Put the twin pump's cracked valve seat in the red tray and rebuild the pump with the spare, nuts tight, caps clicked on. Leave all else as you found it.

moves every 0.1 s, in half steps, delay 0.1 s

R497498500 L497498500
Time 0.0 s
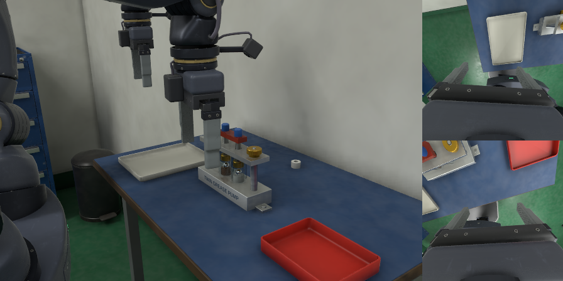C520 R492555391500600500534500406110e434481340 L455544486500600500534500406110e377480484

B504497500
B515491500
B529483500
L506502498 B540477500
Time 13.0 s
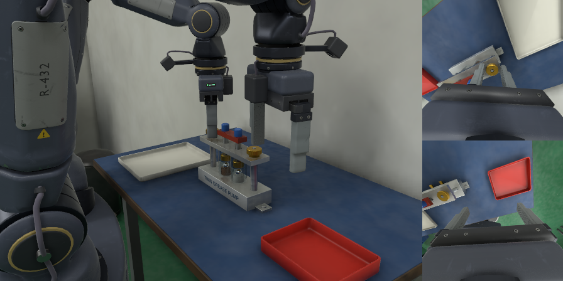C520 R521555385500600500534500406110e463481335 L497566449500600500501500600036e428482476

L498500501500500500480
hold
hold
hold
hold
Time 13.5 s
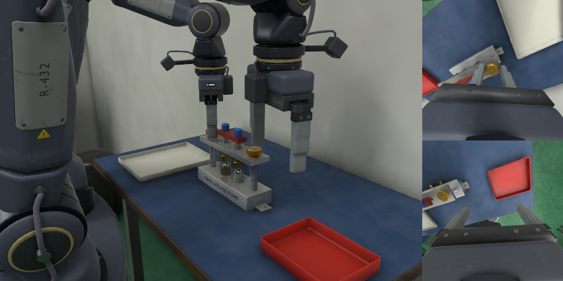C520 R521555385500600500534500406110e463481335 L497566449500600500501500600027e428482476

hold
L498498501500498500500
L497498500500464500500
L497498500502416499500
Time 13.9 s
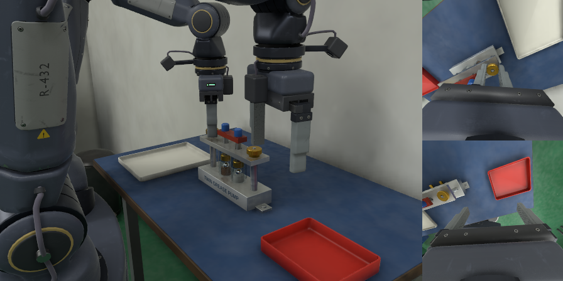C520 R521555385500600500534500406110e463481335 L497566449500600500490500600026e428482476

L497498500500388500500
L498498501500380500500
L498498501500380500500e496494478
L498498501501380502500
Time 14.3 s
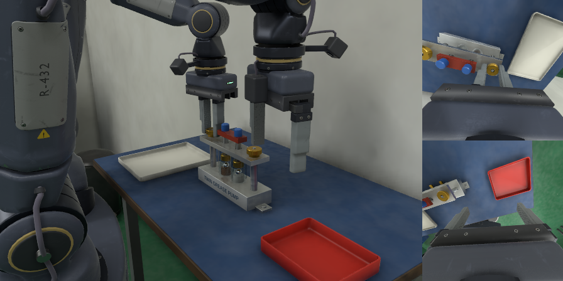C520 R521555385500600500534500406110e463481335 L497566449500600500418500557026e427481472

L498498501501382502500
L498498501500378500500
L497498502500378500500
L497498502501378502500
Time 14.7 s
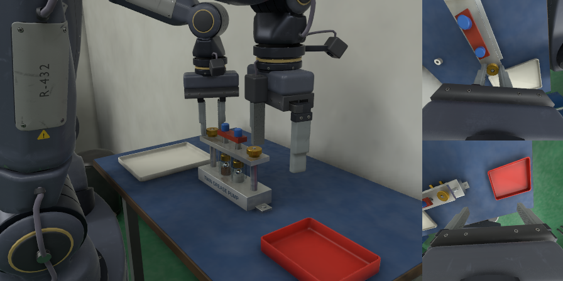C520 R521555385500600500534500406110e463481335 L497566449500600500404500471026e426480469

L496498501501382502500
L496498501500378500500
L496498501500380500500
L496498501500378500500
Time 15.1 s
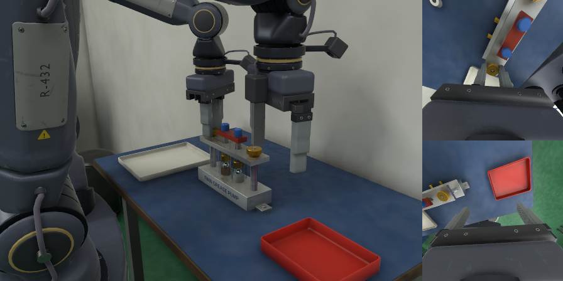C520 R521555385500600500534500406110e463481335 L497566449501600500462500408026e426479466

L496498501500380500500e500494476
L496498501500382500500
L496498501500378500500
L496498501498378501500
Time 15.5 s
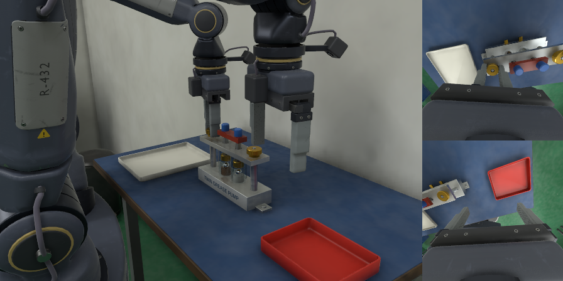C520 R521555385500600500534500406110e463480335 L497566449500600500549500413026e425478461

L497498500500380500500
L497498500500378500500
L497498500500382500500
L497498500500378500500e498498467
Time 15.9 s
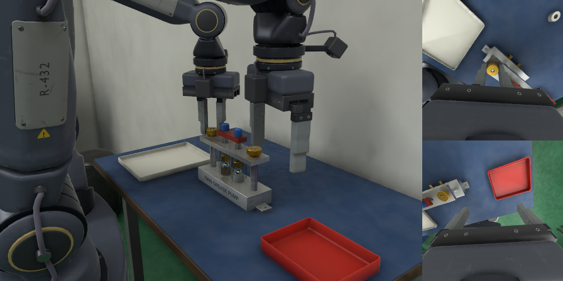C520 R521555385500600500534500406110e463480335 L497566449500600500599500483026e425477456

L497498500500380500500
L497498500500382500500
L497498500500382500500
L497498500500382500500
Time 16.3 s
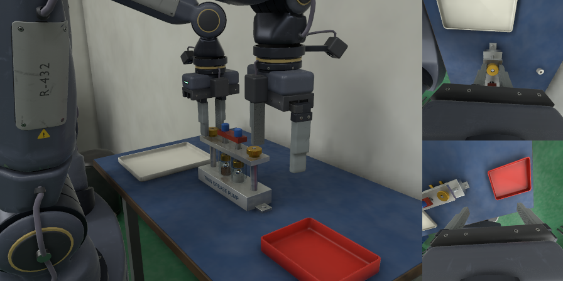C520 R521555385500600500534500406110e463481335 L497566449500600500574500567026e425477449

L497498500500382500500
L497500500500382500500e506508427
L497498500500416500500e507512424
L497498500500466500500
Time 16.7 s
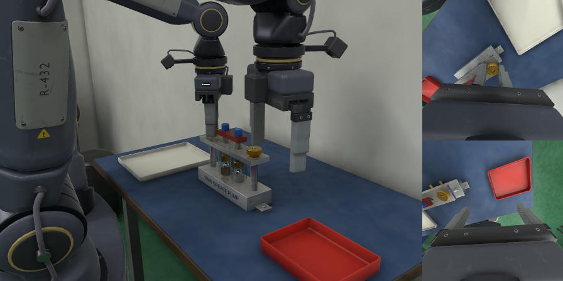C520 R521555385500600500534500406110e463481335 L497566449500600500504500600026e425478436

hold
L498498501500500500500
L498498501500500500510
hold
hold
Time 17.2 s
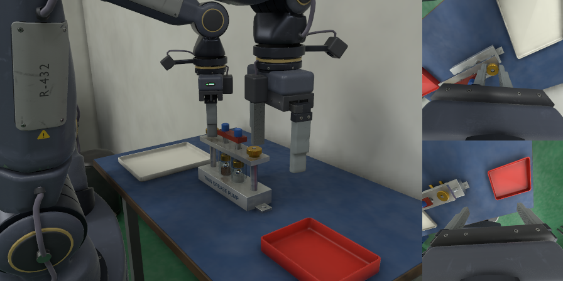C520 R521555385500600500534500406110e463481335 L497566449500600500501500600026e425479435

hold
L497498500500502500500
L497500500500536500500e502502496
L497500500500584500500
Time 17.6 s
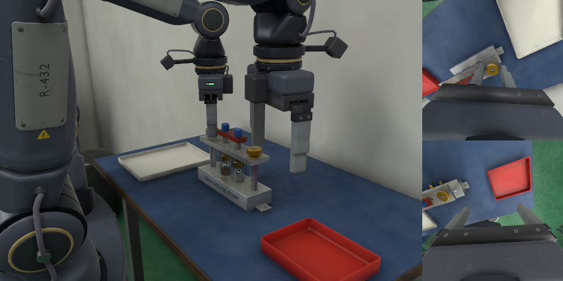C520 R521555385500600500534500406110e463481335 L497566449500600500512500599036e425479435

L498500501500610500500
L497498502500620500500
L498498501500620500500
L497498500500620500500
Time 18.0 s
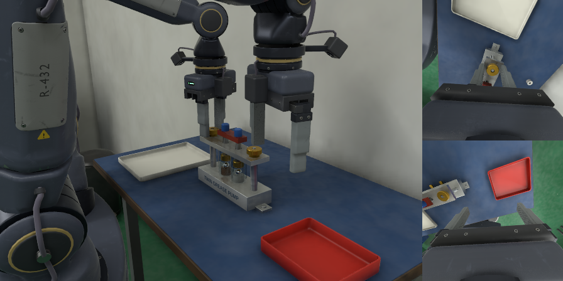C520 R521555385500600500534500406110e463481335 L497566449500600500583500556036e425477445

L498498501499620498500
L498498501499620498500
L497500500500618500500
L499500498500618500500
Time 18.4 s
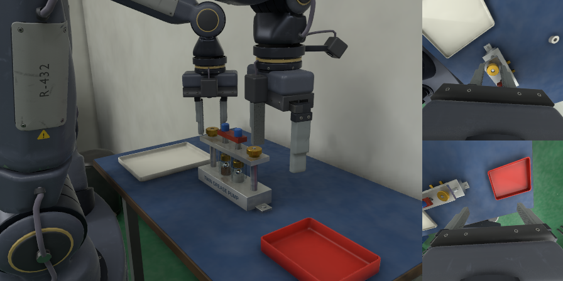C520 R521555385500600500534500406110e463481335 L497566449500600500596500471036e425477454

L499498498500622500500
L498498501500622500500
L498498501500620500500
L497500500500620500500
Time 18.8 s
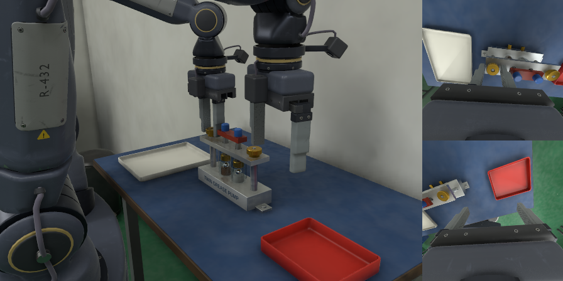C520 R521555385500600500534500406110e463481335 L497566449500600500537500407036e425478460

L497500500500622500500
L498500501500618500500
L497498500500620500500
L497498500500618500500
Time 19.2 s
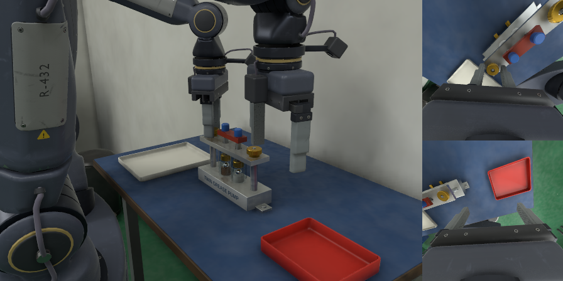C520 R521555385500600500534500406110e463481335 L497566449500600500451500413036e426479465

L497498500500620500500e504502509
L498500501500620500500
L499500498500622500500
L498500501500622500500
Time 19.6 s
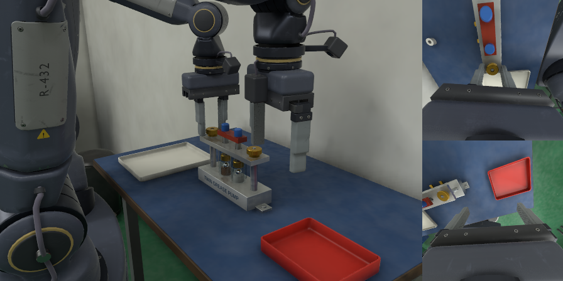C520 R521555385500600500534500406110e463481335 L497566449500600500401500485036e426479468

L498498501500618500500
L497498500500620500500
L499498498500618500500
L497500500500622500500
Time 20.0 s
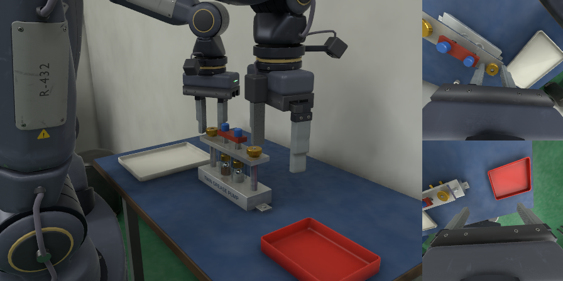C520 R521555385500600500534500406110e463481335 L497566449500600500426500567036e427481471

L498500501499622498500
L497498500499620498500
L497498500500586500500
L497500500500538500500
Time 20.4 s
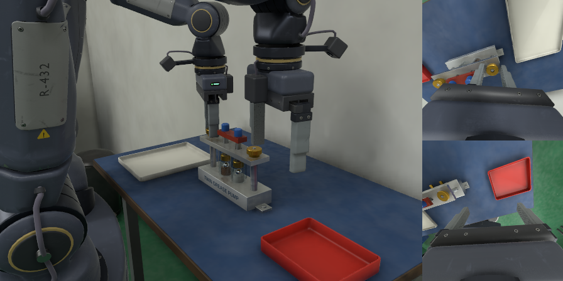C520 R521555385500600500534500406110e463481335 L497566449500600500497500600036e427482475

L500500500
hold
L497498500500498500480
L497498500
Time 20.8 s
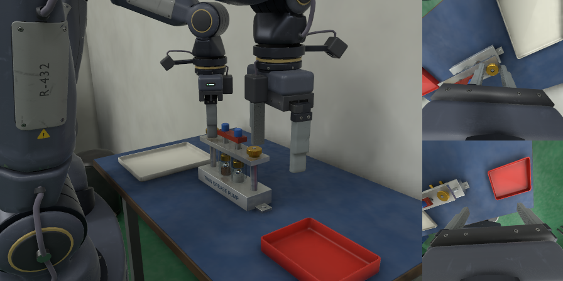C520 R521555385500600500534500406110e463481335 L497566449500600500500500600036e428482475

hold
hold
hold
hold
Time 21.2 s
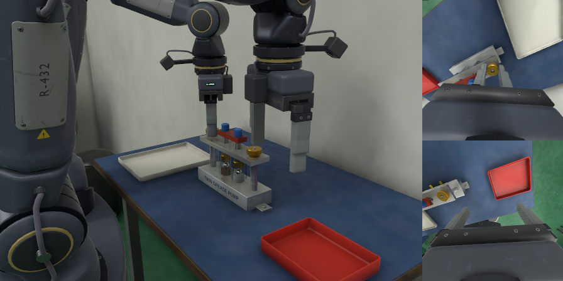C520 R521555385500600500534500406110e463481335 L497566449500600500500500600026e427482475

L498500501500498500500
L500500500500464500500e499496488
L500500500500416500500
L500500500500390500500
L500500500500382500500
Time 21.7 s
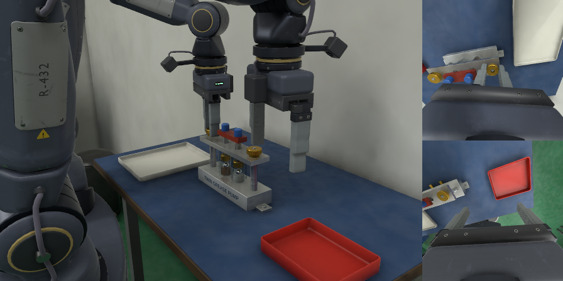C520 R521555385500600500534500406110e463481335 L497566449500600500451500587026e427481472

L498500501500378500500
L498500501500378500500
L498500501500378500500
L498500501500380500500
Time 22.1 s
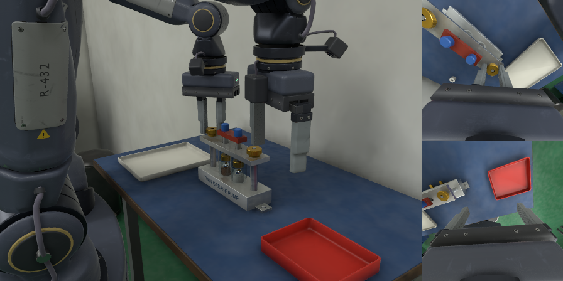C520 R521555385500600500534500406110e463481335 L497566449500600500401500515026e426480469

L498500501501382502500
L497500502501382502500e498494477
L497500502500378500500
L497500502500378500500
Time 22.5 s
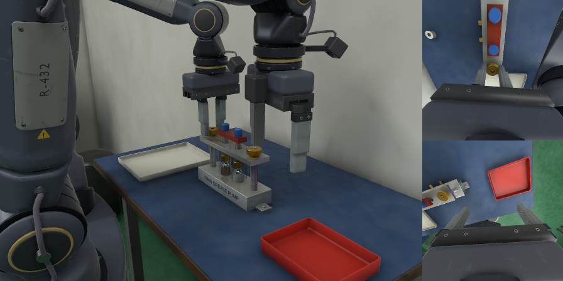C520 R521555385500600500534500406110e463481335 L497566449500600500425500434026e426479465

L497500502500378500500
L496500501500380500500
L496500501500380500500
L496500501500382500500
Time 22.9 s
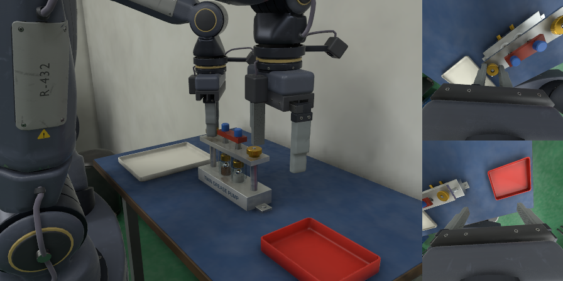C520 R521555385500600500534500406110e463481335 L498566449500600500505500400026e425478461

L496500501500378500500
L496500501500380500500e498498470
L496500498500380500500
L496500498500382500500
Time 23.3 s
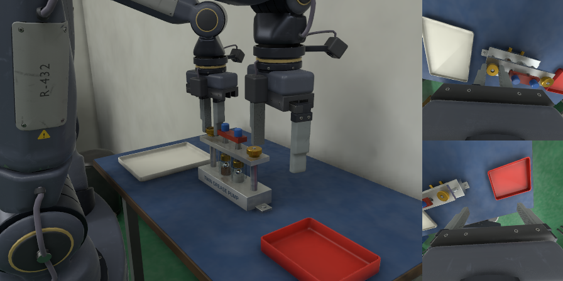C520 R521555385500600500534500406110e463481335 L497566449500600500582500442026e425478456

L496500498500380500500
L496500498500380500500
L496500498500378500500
L499500498500378500500
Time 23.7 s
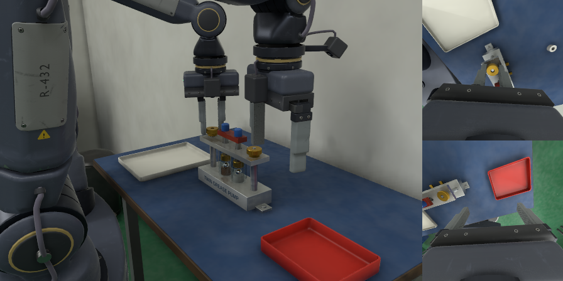C520 R521555385500600500534500406110e463481335 L497566449500600500596500528026e425477449

L499500498500380500500e502502452
L499500498500378500500
L499500498500380500500
L499500498500380500500e507512431
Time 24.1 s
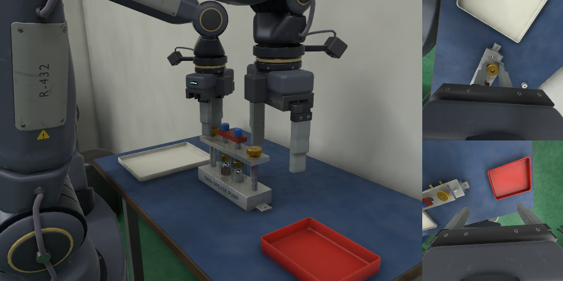C520 R521555385500600500534500406110e463481335 L497566449500600500538500592026e425478439

L500500500500416500500e508514433
L500500500500464500500
hold
hold
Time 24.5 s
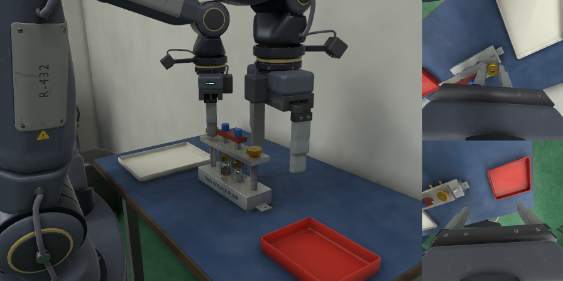C520 R521555385500600500534500406110e463481335 L497566449500600500501500600026e426480431

L498498501500500500500
hold
hold
hold
L497498500500500500500
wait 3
L498498501500500500510
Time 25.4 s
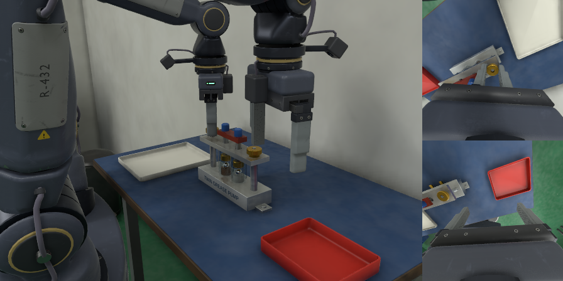C520 R521555385500600500534500406110e463481335 L497566449500600500500500600026e426480431

hold
hold
hold
L497500500500504500500
L498500501500542500500
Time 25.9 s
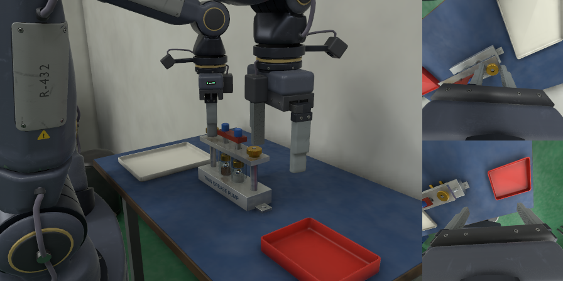C520 R521555385500600500534500406110e463481335 L497566449500600500501500600036e426480431

L500500503500590500500
L500500503500614500500
L500498500499618498500
L499498498499620498500
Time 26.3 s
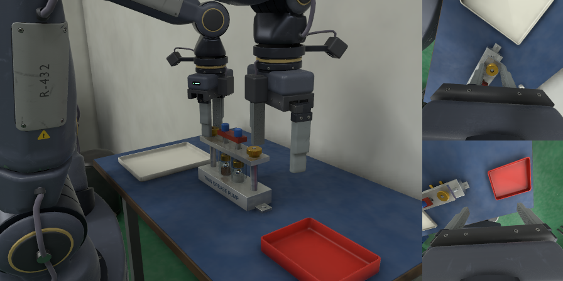C520 R521555385500600500534500406110e463481335 L497566449500600500569500572036e425478441

L497498500500622500500
L497500500500620500500
L498498501500622500500
L498498501500618500500
